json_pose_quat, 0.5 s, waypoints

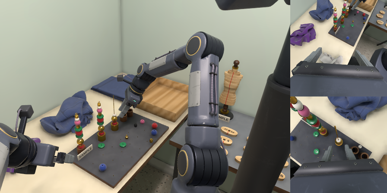R 468 -479 892, 44 24 -87, 49 -87 0, 41. L 441 -32 1028, 18 -63 -76, -96 -27 0, 110. Camera 35 284 1489, 33 -80 -51, -91 -40 3
{"right": {"position": [0.468, -0.479, 0.892], "rotation": [0.064, -0.934, -0.247, -0.250], "gripper": 0.041}, "left": {"position": [0.441, -0.032, 1.028], "rotation": [0.211, 0.748, -0.565, 0.277], "gripper": 0.110}}

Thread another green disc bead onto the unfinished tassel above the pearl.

{"right": {"position": [0.415, -0.428, 0.879], "rotation": [0.064, -0.934, -0.248, -0.250]}}
